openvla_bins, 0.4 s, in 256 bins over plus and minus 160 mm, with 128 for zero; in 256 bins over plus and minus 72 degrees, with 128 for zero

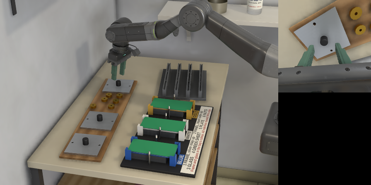R -92 -78 2030, -10 84 53, -55 40 -74, 50. Base. Camera 948, -2 -88 -47

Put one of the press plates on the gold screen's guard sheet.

129 150 140 128 128 128 115 128 128 128
